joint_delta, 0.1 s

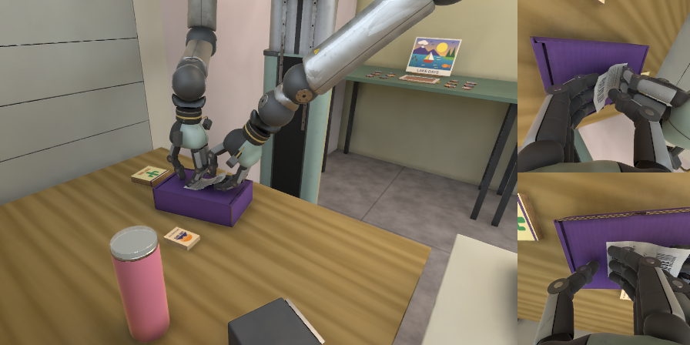R joints -11 10 -23 100 -4 -87 -63, 354 -142 78, 3 -8 -100, -2 100 -8, 14, tips 0 -16 145, 23 15 147, 0 15 146, -23 14 147. L joints 60 21 -124 91 -11 -10 -123, 351 -56 92, 1 -60 -80, 2 -80 60, 15, tips 0 16 145, 23 -14 146, 0 -17 147, -23 -14 146. Torso joints 782. Base. Camera 986 283 464, -84 -31 -45, -35 93 2

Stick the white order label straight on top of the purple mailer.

R504502495488502504504505t500500500i500504503m500504501r500506502 L517483503509445470537502t500501501i500499500m500499499r500499500 B500500500
